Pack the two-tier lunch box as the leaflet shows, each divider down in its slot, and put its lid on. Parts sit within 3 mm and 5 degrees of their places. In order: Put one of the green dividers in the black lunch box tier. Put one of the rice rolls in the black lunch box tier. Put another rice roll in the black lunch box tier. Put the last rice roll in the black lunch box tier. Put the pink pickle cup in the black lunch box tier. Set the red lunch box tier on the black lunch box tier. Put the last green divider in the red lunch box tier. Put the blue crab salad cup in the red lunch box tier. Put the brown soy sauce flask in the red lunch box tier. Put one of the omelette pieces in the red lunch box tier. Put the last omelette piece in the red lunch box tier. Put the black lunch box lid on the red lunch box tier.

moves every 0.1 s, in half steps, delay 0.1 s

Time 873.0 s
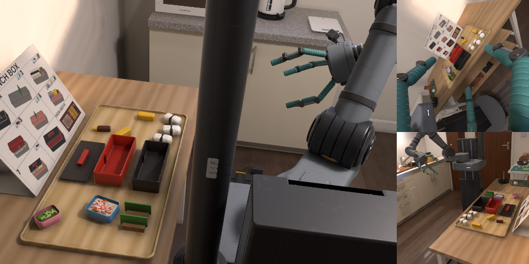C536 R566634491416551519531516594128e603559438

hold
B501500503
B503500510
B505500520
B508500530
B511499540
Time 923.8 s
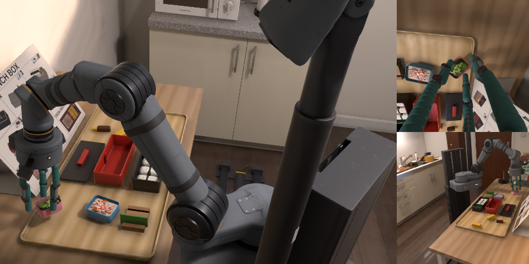C536 R417690423489599493424487437050e478597406

R566486578503526500500
R568494579503526500500
R568498579503526500500
R568498579504526499500e530494515
R568496579504524499500
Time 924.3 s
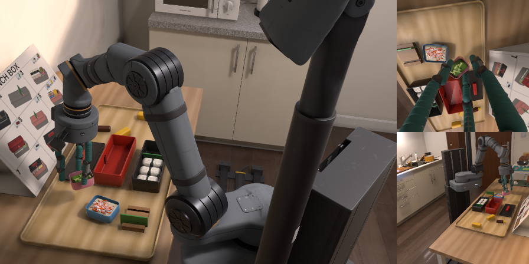C536 R435686444487599498411487457050e489592411

R568496579504524499500
R568498582504526499500
R567498581506526500500
R566496578506526500500
R569496578503526500500
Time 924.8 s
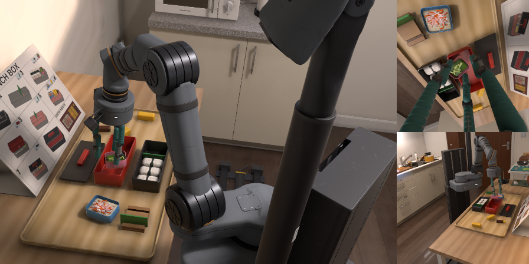C536 R454686467487599505403488479050e496591418

R568498579503526500500
R567498581504524499500
R564500575504524499500
R556506565504522501500
R539514546504516501500
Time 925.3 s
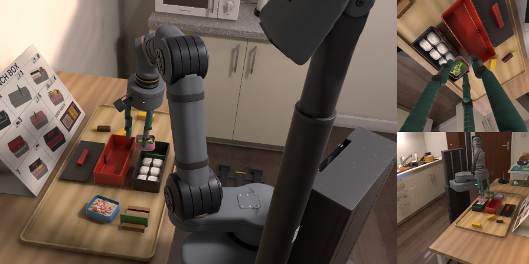C536 R470685486488599510401488500050e499591427

R520518525503510500500
R507512510
hold
hold
hold
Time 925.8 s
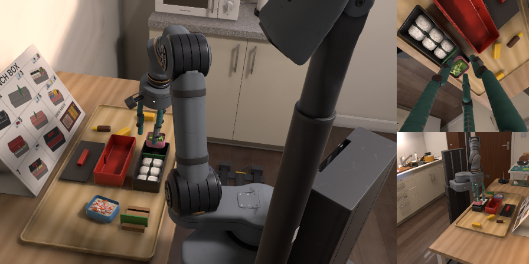C536 R476688493488598513401487508050e501592431

hold
R500512497
R499524496500502500500
R499532496
R499532499
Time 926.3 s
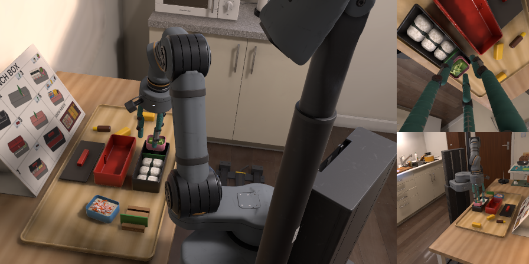C536 R476693492489598513401487509050e500593432

R500528500
R500520500501500499505
R500510500
hold
hold
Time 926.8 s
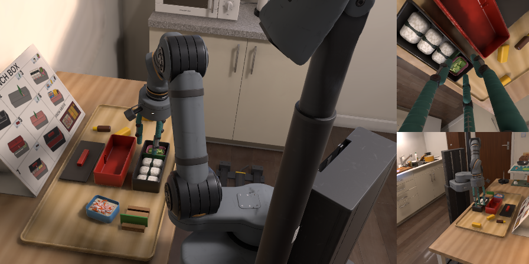C536 R476697492489599514401488509055e499594434

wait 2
R500494500
R499486499500500500540
R493482496499500499540
R487482490497500497540
R473484485494500497540
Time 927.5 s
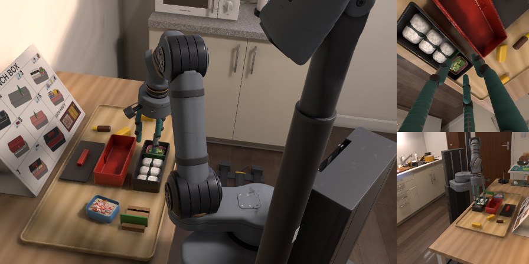C536 R475694492490599513401489509063e499594432

R463488478493500496540
R454490473491500494540
R448490467490500493540
R447492468491502492535
R451496470493502493500
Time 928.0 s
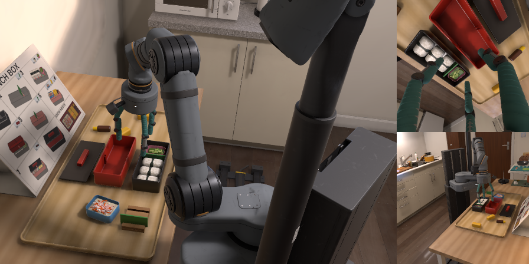C536 R465691485494600506401494510102e494595432

R459500474493500496500e472518501
R467506479493500496500e476516505
R481512488e485510507
R491514497497500500500
R499508499
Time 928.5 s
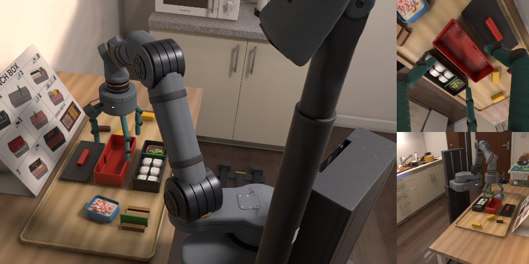C536 R455692479500600500401500511128e487598433

hold
hold
hold
R500512500
R501524499501498499500
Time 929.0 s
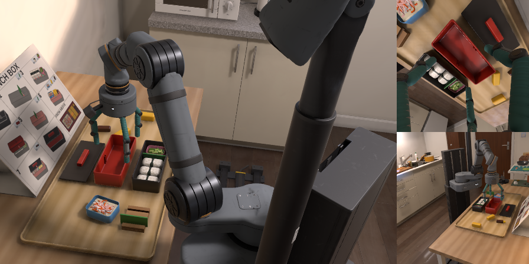C536 R454693479499600500401499511128e486599434

R501534499
R500536500
R500530500
R500520500
R500510500
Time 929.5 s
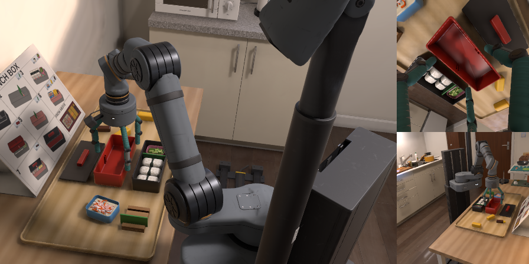C536 R455701479500600500401500510128e485601435

hold
hold
R500500500500500500472
hold
hold
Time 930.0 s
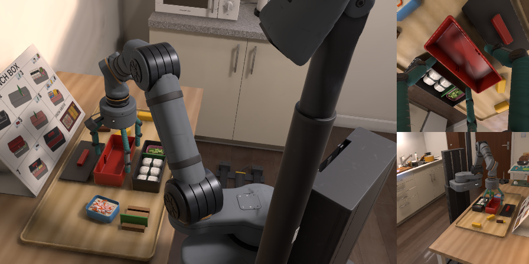C536 R455702479500600500401500510124e485601435

hold
hold
hold
hold
hold
